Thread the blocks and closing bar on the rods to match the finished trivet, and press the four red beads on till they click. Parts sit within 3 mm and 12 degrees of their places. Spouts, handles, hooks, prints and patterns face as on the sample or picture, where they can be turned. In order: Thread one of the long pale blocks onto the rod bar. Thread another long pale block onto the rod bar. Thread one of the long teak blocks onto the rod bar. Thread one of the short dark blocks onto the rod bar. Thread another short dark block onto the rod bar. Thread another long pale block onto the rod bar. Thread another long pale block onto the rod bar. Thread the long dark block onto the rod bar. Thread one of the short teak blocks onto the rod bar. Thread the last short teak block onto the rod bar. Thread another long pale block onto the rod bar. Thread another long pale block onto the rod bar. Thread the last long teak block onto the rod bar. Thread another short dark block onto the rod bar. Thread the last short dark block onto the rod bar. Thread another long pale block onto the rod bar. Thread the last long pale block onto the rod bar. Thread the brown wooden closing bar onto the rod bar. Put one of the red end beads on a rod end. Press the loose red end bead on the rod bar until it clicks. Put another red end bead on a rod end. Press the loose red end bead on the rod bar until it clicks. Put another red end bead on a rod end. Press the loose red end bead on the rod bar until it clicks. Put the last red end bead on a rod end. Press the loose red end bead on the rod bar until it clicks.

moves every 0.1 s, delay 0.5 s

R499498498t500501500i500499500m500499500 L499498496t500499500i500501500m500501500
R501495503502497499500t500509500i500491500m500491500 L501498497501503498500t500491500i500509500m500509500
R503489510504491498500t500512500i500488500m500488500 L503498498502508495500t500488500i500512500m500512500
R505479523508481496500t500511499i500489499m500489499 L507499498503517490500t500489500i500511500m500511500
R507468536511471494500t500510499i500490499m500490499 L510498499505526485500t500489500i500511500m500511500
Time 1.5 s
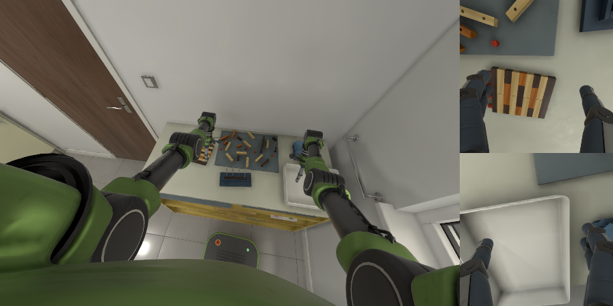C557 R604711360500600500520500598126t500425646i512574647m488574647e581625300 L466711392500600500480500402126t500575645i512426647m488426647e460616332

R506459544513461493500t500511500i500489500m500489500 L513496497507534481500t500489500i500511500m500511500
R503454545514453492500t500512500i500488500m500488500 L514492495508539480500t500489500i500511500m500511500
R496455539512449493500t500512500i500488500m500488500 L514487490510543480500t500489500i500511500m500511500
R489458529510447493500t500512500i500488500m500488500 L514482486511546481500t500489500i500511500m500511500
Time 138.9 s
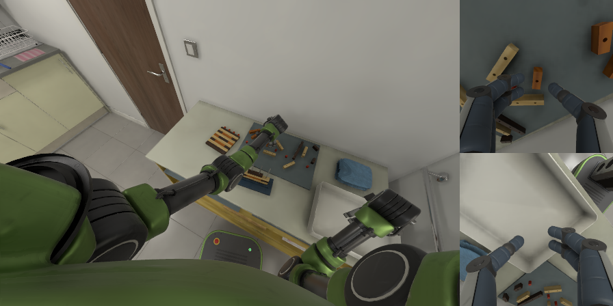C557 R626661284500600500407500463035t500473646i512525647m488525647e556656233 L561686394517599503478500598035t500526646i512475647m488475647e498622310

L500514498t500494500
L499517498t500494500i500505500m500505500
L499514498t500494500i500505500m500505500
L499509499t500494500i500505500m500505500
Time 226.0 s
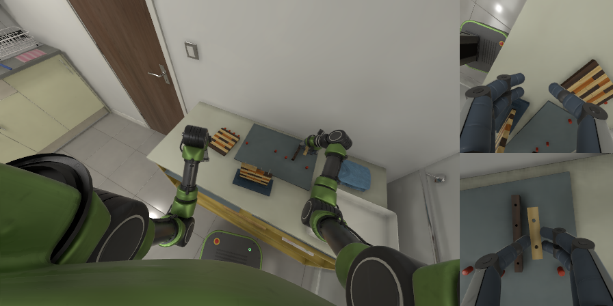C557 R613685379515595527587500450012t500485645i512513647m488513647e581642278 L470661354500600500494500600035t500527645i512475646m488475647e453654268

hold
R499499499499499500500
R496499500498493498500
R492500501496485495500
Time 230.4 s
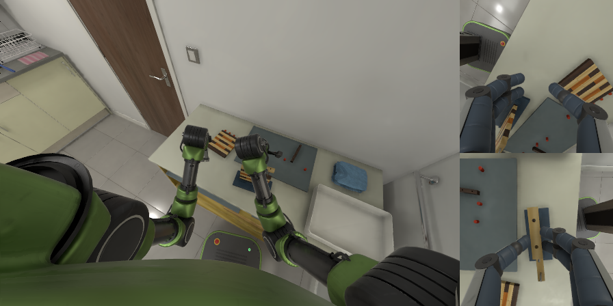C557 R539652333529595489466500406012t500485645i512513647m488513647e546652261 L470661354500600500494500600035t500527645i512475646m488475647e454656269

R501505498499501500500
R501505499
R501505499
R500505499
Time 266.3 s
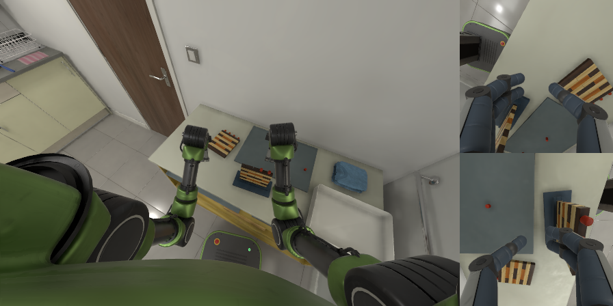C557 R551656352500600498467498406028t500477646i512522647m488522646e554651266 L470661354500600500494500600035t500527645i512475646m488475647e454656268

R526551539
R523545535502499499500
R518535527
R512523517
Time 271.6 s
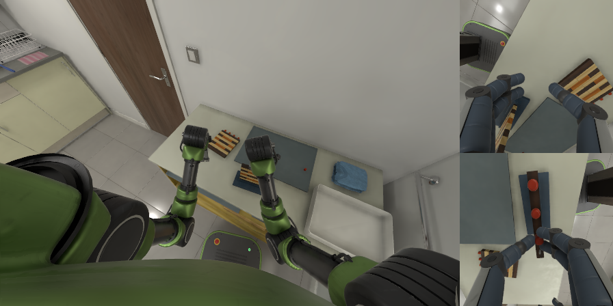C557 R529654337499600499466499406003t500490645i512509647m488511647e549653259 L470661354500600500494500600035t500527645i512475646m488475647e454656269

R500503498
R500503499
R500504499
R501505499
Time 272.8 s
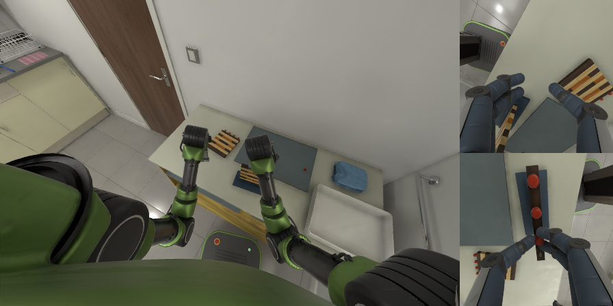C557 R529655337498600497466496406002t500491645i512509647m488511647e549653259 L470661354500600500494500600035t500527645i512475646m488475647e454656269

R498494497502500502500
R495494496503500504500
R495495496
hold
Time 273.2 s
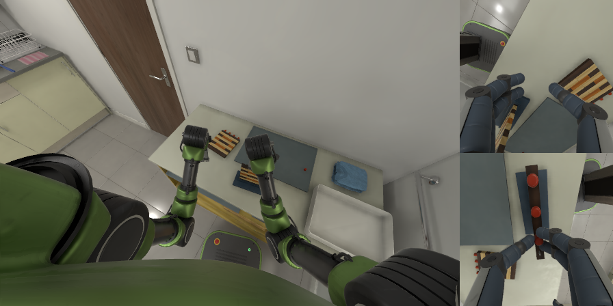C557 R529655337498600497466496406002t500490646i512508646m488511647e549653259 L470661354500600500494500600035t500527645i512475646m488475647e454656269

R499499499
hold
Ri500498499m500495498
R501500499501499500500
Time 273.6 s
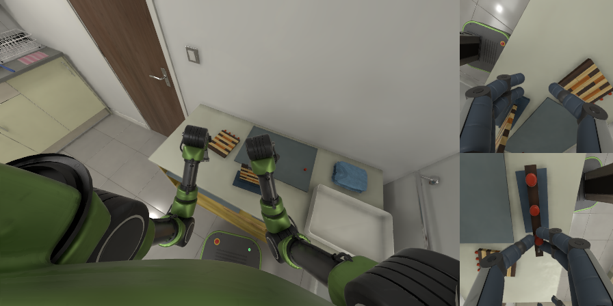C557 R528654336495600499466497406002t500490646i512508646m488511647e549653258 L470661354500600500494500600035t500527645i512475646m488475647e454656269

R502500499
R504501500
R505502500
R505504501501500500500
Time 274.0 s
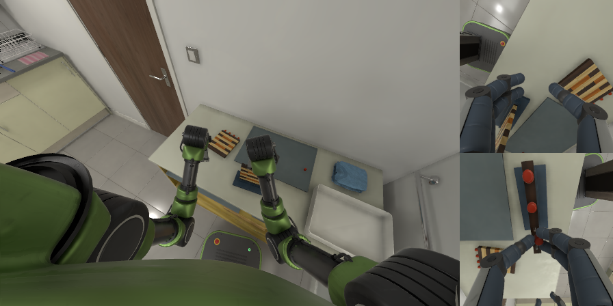C557 R527653336495600499466498406002t500490646i512508646m488511647e549653259 L470661354500600500494500600035t500527645i512475646m488475647e454656269

R504503500
hold
hold
hold
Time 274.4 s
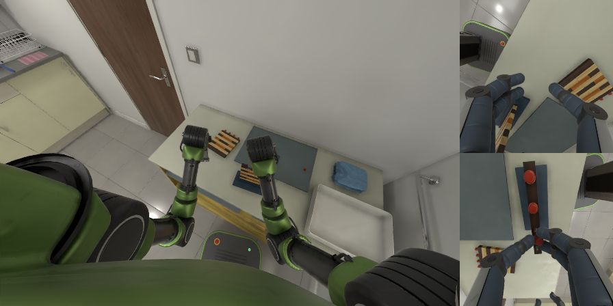C557 R528654337495600500467498406003t500490646i512508646m488511647e549653258 L470661354500600500494500600035t500527645i512475646m488475647e454656269

hold
R500501499
R500502499
R500504499
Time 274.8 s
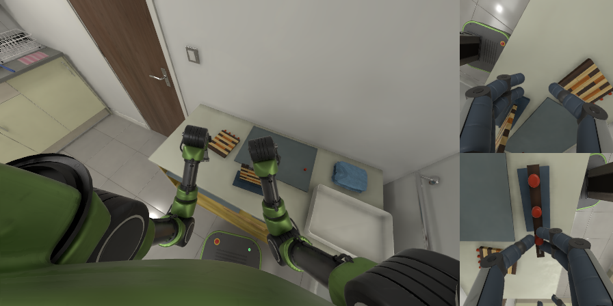C557 R529655337495600501467499406003t500490646i512508646m488511647e550653257 L470661354500600500494500600035t500527645i512475646m488475647e454656269

R500504498
R500504498
R500504498
hold
hold
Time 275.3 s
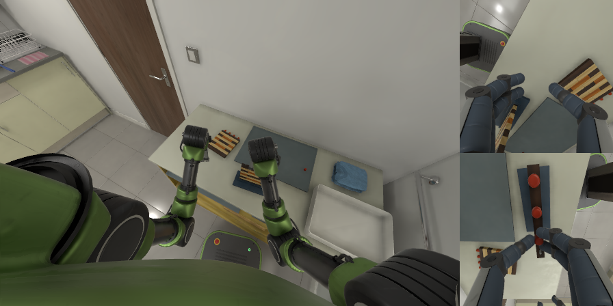C557 R529655337495600501467499406003t500490646i512508646m488511647e550653257 L470661354500600500494500600035t500527645i512475646m488475647e454656269

hold
Rm500496498
Rt500501500i500499500m500499500
Rt500499500i500501500m500501500
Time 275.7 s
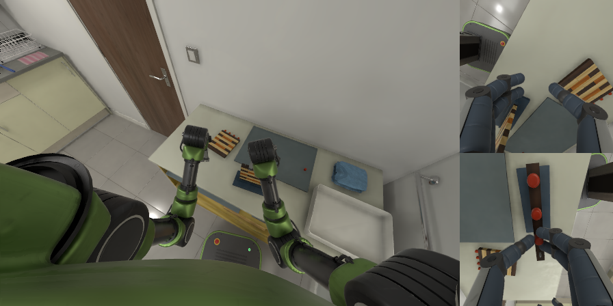C557 R529657337495600501467499406003t500490646i512508646m488511647e550654255 L470661354500600500494500600035t500527645i512475646m488475647e454656269

Rt500498500i500502500m500502500
Rt500497500i500504500m500503500
Rt500495500i500505500m500504500
Rt500489500i500513500m500511500
Ri500510500m500508500
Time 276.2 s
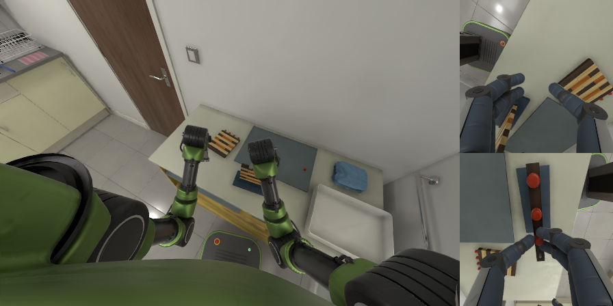C557 R529657337495600501467499406003t500489646i512509647m488511647e550654255 L470661354500600500494500600035t500527645i512475646m488475647e454656269

hold
hold
R500498499
R500494498499500500500
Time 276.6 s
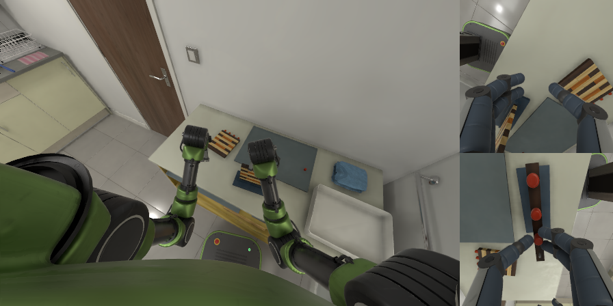C557 R529657337495600501467499406012t500485646i512513646m488515647e551654255 L470661354500600500494500600035t500527645i512475646m488475647e454656269

R499488496
R497485490499501498500
R494487485500501497500
R494493483500501496500
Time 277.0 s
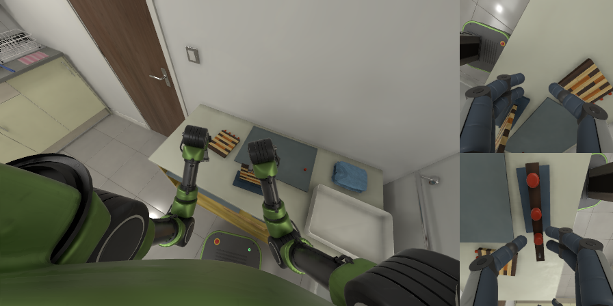C557 R529657337495600501467499406028t500477646i512522647m488522647e550654255 L470661354500600500494500600035t500527645i512475646m488475647e454656269

R494499485500500497500
R497505490499500498500
R499509495
R500511498
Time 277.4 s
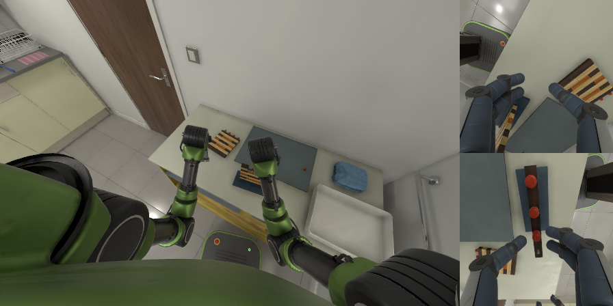C557 R528653335496600500466499406028t500477646i512522647m488522647e549653257 L470661354500600500494500600035t500527645i512475646m488475647e454656269

R500514499
R500516498
R500517498
R500517498t500495503
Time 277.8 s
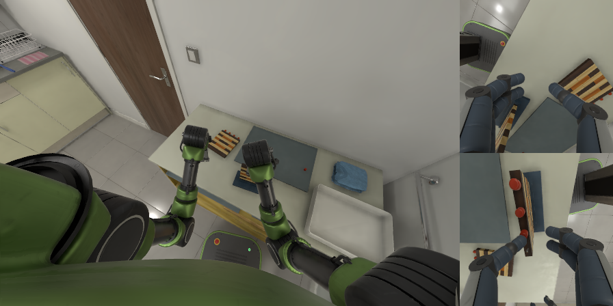C557 R527653331499600500466500406028t500477646i512522647m488522647e549654255 L470661354500600500494500600035t500527645i512475646m488475647e454656269

Rt500493504
R500510498t500491505
R500503498t500489505
R500497498t500489505
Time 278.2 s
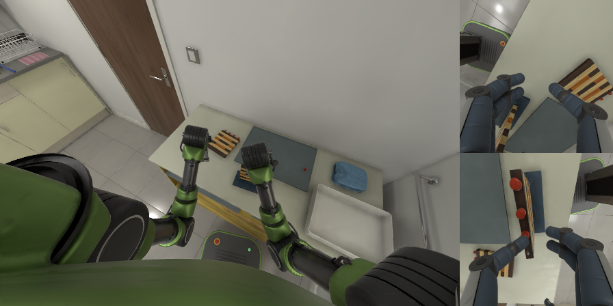C557 R527655332500600502465502406023t500481643i512522647m488522647e550654254 L470661355500600500494500600035t500527645i512475646m488475647e454656270

R500493498t500490504
R500493498
Rt500497501
Rt500504498
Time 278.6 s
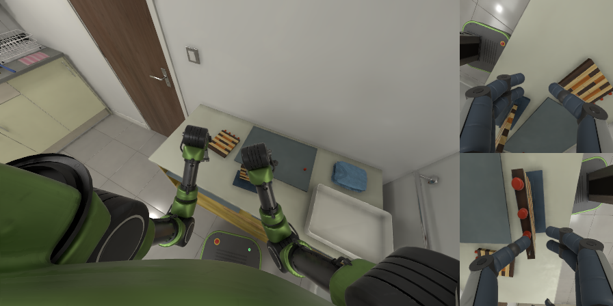C557 R527654332500600502465502406024t500481643i512522647m488522647e549654255 L470661355500600500494500600035t500527645i512475646m488475647e454656270

R500499498500500500500t500506498
hold
Rt500503499
hold
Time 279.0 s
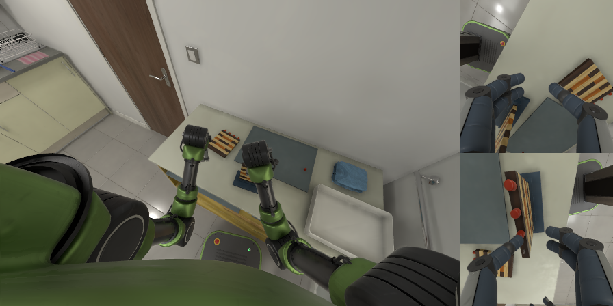C557 R527652331500600500466500406034t500470648i512522647m488522647e548653255 L470661354500600500494500600035t500527645i512475646m488475647e454655269

R503499500
R512496502500501500500
R525492506500502500500
R544489511499504499500
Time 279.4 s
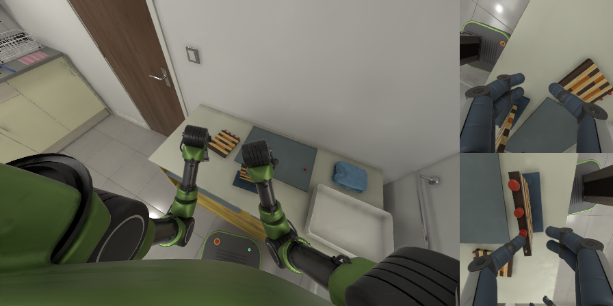C557 R526652331500600499466499406029t500476646i512522647m488522647e548653256 L470661354500600500494500600035t500527645i512475646m488475647e454656269

R559490515499506499500
R568497518499507499500
R570507519499507499500
R568520518500507499500
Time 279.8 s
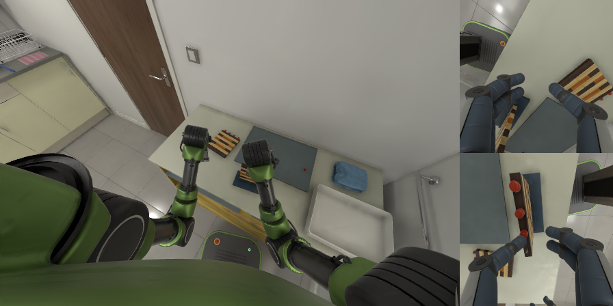C557 R529651331500600499465499406028t500477646i512522647m488522647e549653257 L470661354500600500494500600035t500527645i512475646m488475647e454656269

R565529517500507499500
R562537516501507499500
R560542517501506499500
R558546516502506500500
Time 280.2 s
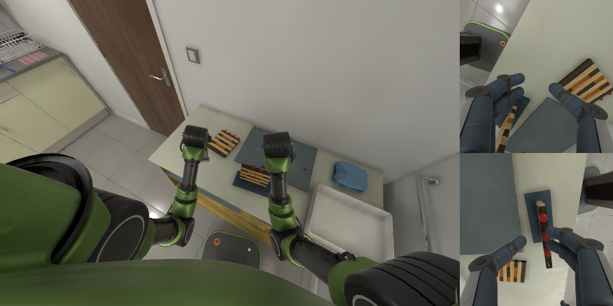C557 R549649337500600498459498409028t500477646i512522647m488522647e554652261 L470661354500600500494500600035t500527645i512475646m488475647e454656269

R556547516502505500500
R555548516502505499500
R555548516502504499500
R554548516
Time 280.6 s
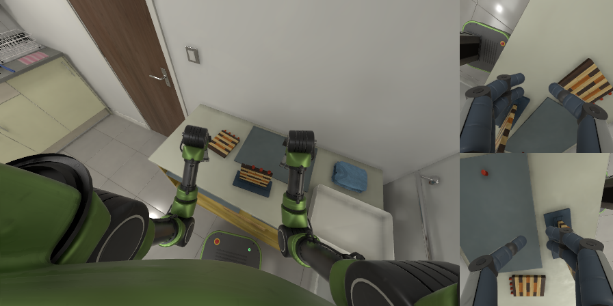C557 R572660344500600497451498413028t500477646i512522647m488522647e560653259 L470661354500600500494500600035t500527645i512475646m488475647e453656269

R552546515
R543538512
R532529508501499499500
R518516505
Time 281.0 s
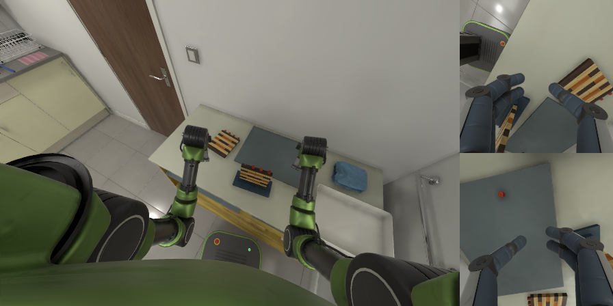C557 R590674350500600498446498416028t500477646i512522647m488522647e564653259 L470661354500600500494500600035t500527645i512475646m488475647e453656269

R507507501
hold
hold
hold
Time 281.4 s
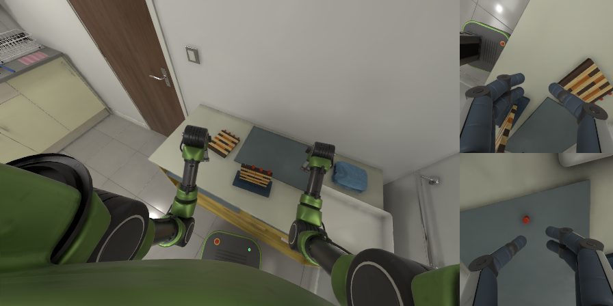C557 R610692356500600499444499417028t500477646i512522647m488522647e570651263 L470661354500600500494500600035t500527645i512475646m488475647e453656269

hold
hold
R499499500
hold
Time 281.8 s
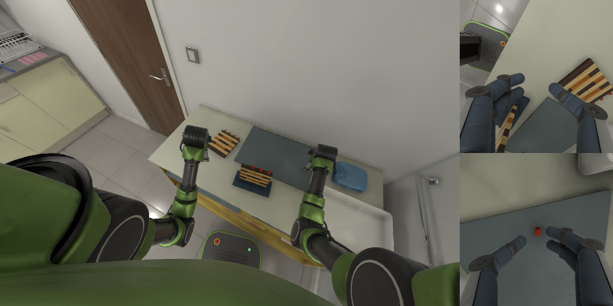C557 R613695357500600500445500417028t500477646i512522647m488522647e570651263 L470661354500600500494500600035t500527645i512475646m488475647e453656269

R499499500
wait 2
R500507499t500505500i500495500m500494500
R500514498501500501500
R500518498t500505500i500495500m500494500
R500515498t500505500i500495500m500494500
R499511499t500505500i500495500m500494500
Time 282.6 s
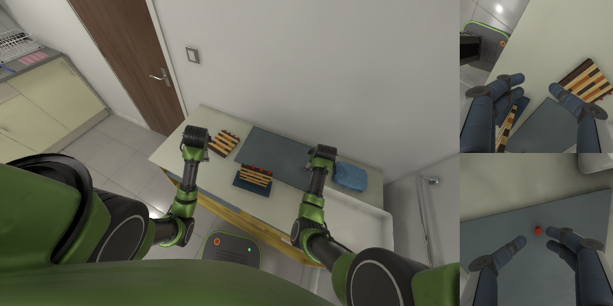C557 R613695357500600500445500417028t500477646i512522647m488522647e570651263 L470661354500600500494500600035t500527645i512475646m488475647e453656269

R499506499t500505500i500495500m500494500
Rt500505500i500495500m500494500
Rt500505500i500495500m500494500
Rt500503500i500495500m500494499
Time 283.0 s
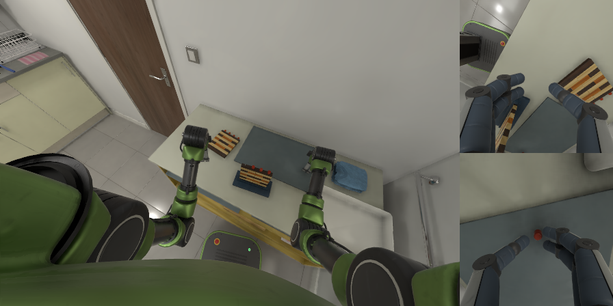C557 R613700357500600500445500417016t500483646i512516647m488515647e570651262 L470661354500600500494500600035t500527645i512475646m488475647e453656269

Rt500502499i500499499m500497499
R500500499t500505497i500497498m500496498
hold
Rt500506498i500496499m500496498
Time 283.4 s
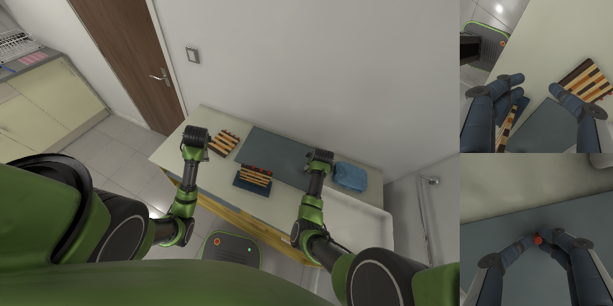C557 R613702357500600501445500417005t500488646i512511647m488509648e570652262 L470661354500600500494500600035t500527645i512475646m488475647e453656269

R500497499
R500488499
R497476499
R487462498500503500500
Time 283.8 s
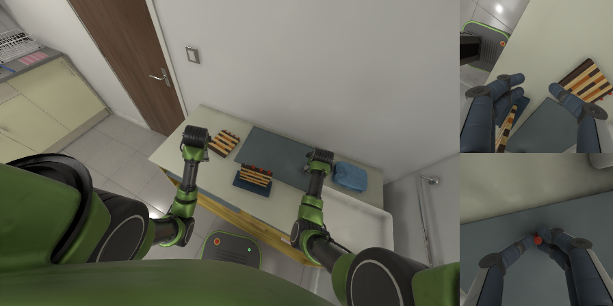C557 R613702357500600501445500417003t500489645i512510646m488508647e570652262 L470661354500600500494500600035t500527645i512475646m488475647e453656269

R473453497500506499500
R456452496500509499500
R443456496499510499500
R436460495499508500500
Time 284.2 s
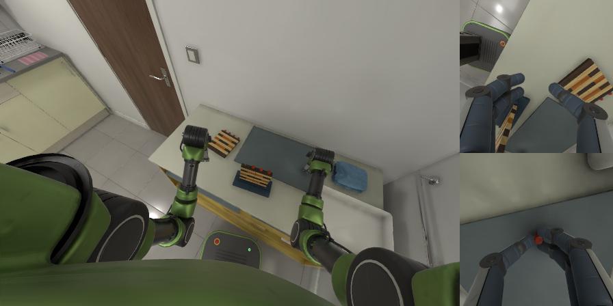C557 R613700357500600500445500417002t500490645i512511647m488508647e570651262 L470661354500600500494500600035t500527645i512475646m488475647e453656269

R434462495
R434463493500500500500
R434463492499496500500
R434463491499491501500t500504499i500495498
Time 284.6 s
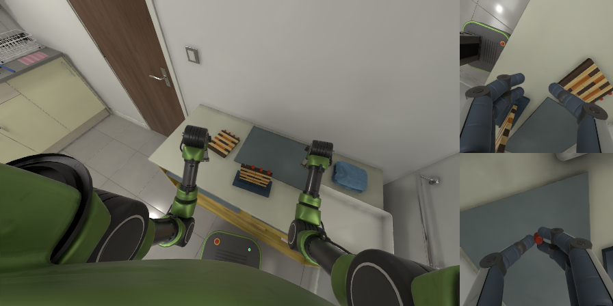C557 R600682356501600501438501422002t500490645i512511647m488508647e566652262 L470661354500600500494500600035t500527645i512475646m488475647e453656269

R434463491499488501500
R433465489499487501500
R432468487500487501500
R431473485500487501500
